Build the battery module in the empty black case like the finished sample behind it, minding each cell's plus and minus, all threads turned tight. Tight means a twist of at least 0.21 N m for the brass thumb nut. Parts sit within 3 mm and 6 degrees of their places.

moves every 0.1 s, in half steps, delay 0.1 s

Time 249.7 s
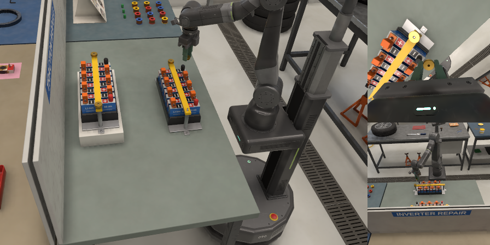C543 R523735603500600501545499589028e594632566

R501498384500416500500
R501496384498416500500
R501496384498416500500
R501498384498416500500
R499498384498416498500
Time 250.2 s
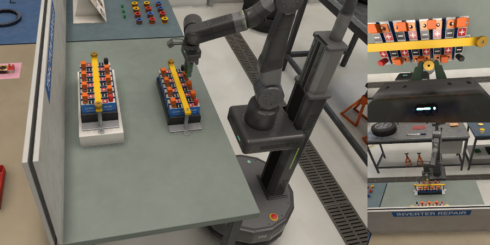C543 R524734572500600501467499594028e603631560

R499498384498416498500
R499498384498416500500
R499498384498416500500
R499498384498418500500
R499504390498422500500
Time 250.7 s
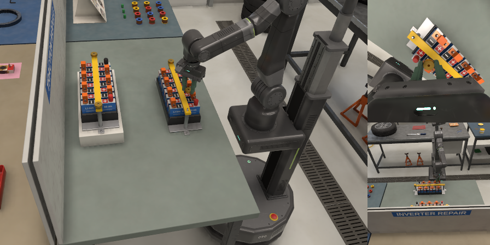C543 R524734540500600501409500542028e604631557

R500514418498442500500
R500520448498464500500
R499516476500482500500
hold
hold
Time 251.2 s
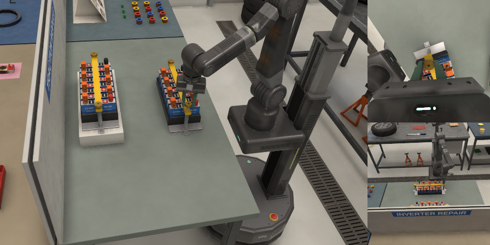C543 R524737524500600501400500503028e599631551

hold
hold
hold
R498500502
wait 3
R502504502498500500500
R502510502
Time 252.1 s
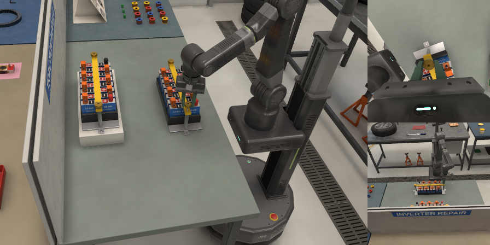C543 R524737525500600501400500504028e599631551

R500514500
R500514500
R500516500
R500518502
hold
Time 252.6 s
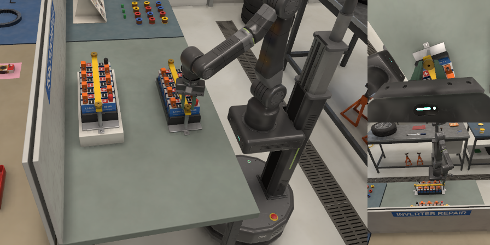C543 R524741525500600500400500504028e597632550

R500504502
hold
hold
R500504502500544500500
R500504502500586500500
R500504502500602500500
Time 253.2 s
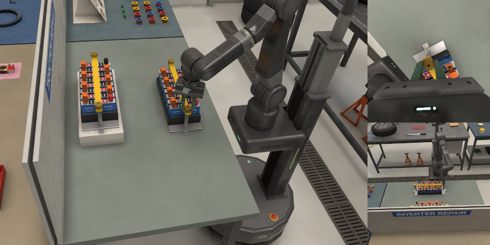C543 R524742525500600500403500525028e597632550

R500504502500604500500
R500504502500604500500
R500504502500604500500
R500504502500606500500
R500504502500606500500
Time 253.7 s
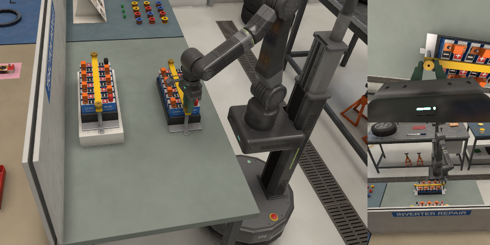C543 R524742525500600500466500594028e597632550

R500504502500604500500
R500504502500604500500
R500504502500604500500
R500504502500604500500
R500504500500604500500
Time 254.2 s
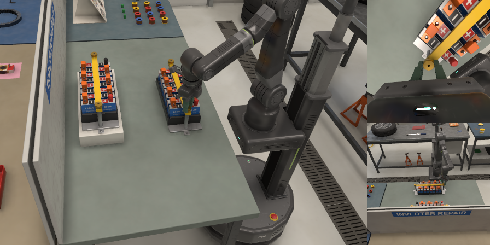C543 R524742525500600500559500581028e596632550

R500504500500604500500
R500504500500606500500
R500504500500606500500
R500504500500604500500
R500504500500604500500
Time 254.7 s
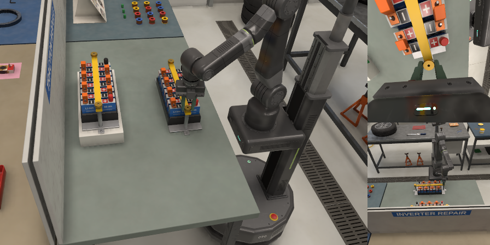C543 R524742525500600500600500496028e596632550

R500504500500604500500
R500504500500598500510
R500504500500564500508
R500504500500526500500
hold
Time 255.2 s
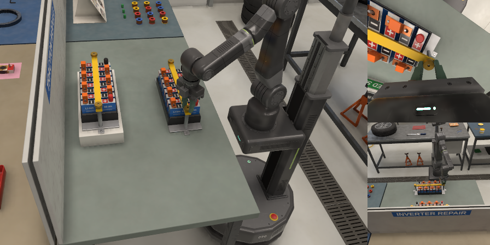C543 R524742525500600500570500428038e596632550

hold
R500498502
hold
hold
hold
R502500500498486500500
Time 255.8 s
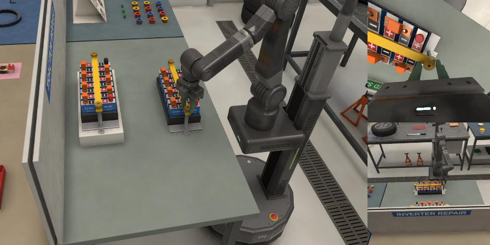C543 R524742525500600500569500427036e596632550

R502502500498464500500
R500502502500434500500
R500500502500408500500
R502500502500398500500
R502500500500396502500
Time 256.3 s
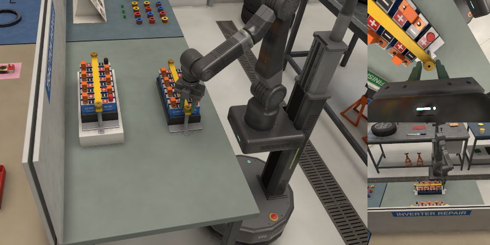C543 R524743525501600500594499466036e596632550

R500500500500394502500
R500498500500394500500
R500498502500394500500
R502500502500394500500
R502500502500394500500
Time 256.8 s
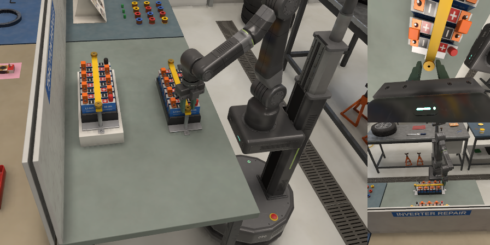C543 R524743525500600500580500561036e596632550

R500500500500394500500
R500500500500394500500
R502500500500394500500
R502498500500396500500
R500498502500396500500
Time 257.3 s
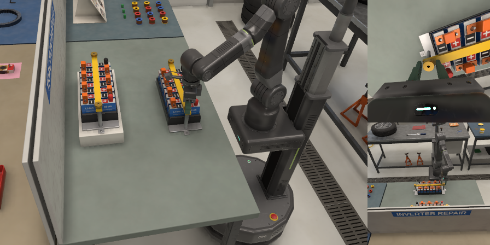C543 R524743525500600500492500600036e596632550

R500500502500394500500
R500500500500394500500
R502500500500394500500
R502500500500394502500
R500498502500394502500
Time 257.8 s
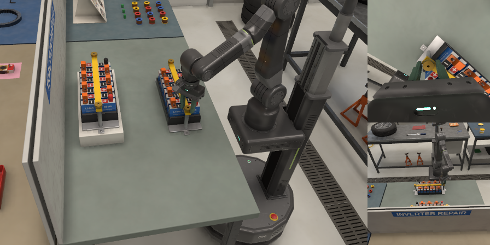C543 R524743525500600500412500547036e596632550

R500498502500394500500
R500500500500394500500
R502500500500394500500
R502500500500396500500
R500500502500396500500
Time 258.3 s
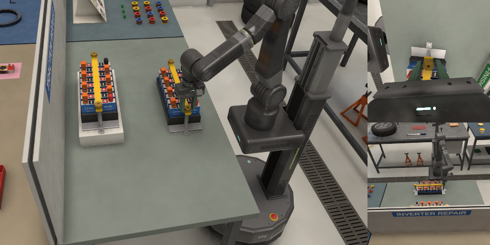C543 R524743525500600500413500451036e596632550

R500498502500394502500
R502498500500394502500
R502500500500394500500
R500500500500402500464
R500500500500436500500
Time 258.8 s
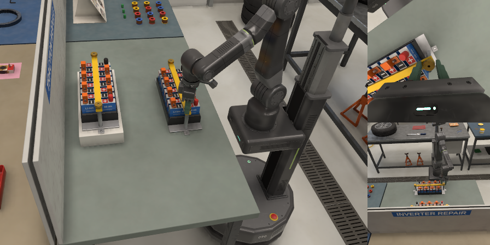C543 R524743525500600500494500400036e596632550

R502498502500474500500
hold
hold
R500500500
hold
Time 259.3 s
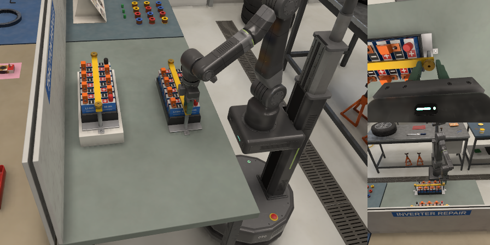C543 R524743525500600500523500403035e596632550

hold
hold
R500500502500546500500
R500500502500592500500
R500500502500606500500
R500500502500608500500
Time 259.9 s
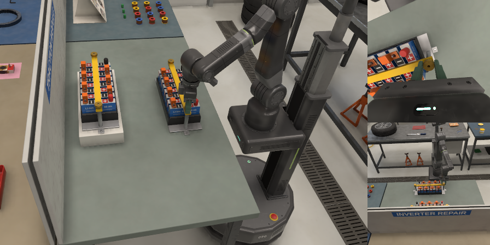C543 R524743525500600500490500401028e596632550

R500500502500608500500
R500500502500608500500
R500500502500610500500
R500500502500610500500
R500500502500608500500
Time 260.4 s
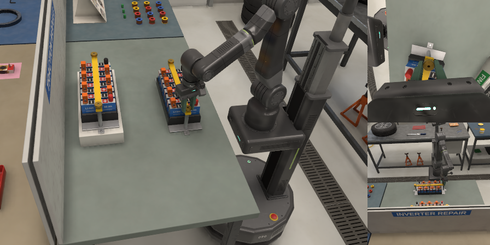C543 R524743525500600500410500457028e596632550

R500500502500608500500
R500500502500610500500
R500500502500610500500
R500500502500608500500
R500500502500608500500
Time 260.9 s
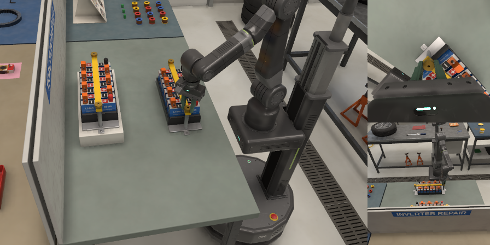C543 R524743525500600500417500555028e596632550

R500500502500608500500
R500500502500608500500
R500500502500610500500
R500498502500610500500
R500498502500608500500
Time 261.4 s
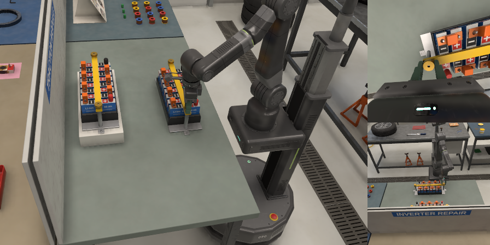C543 R524743525500600500504500600028e596632550

R500498502500608500500
R500498502500608500500
R500498502500608500500
R500498502500608500500
R500498502500610500500
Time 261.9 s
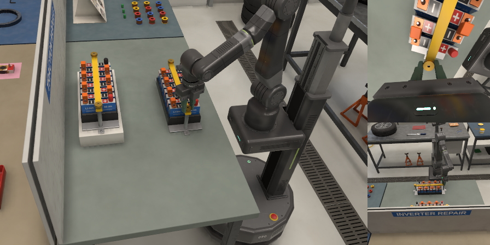C543 R524743525500600500587500549028e596632550

R500498502500610500500
R500498502500608500500
R500498502500608500500
R500498502500602500510
R500498502500564500508
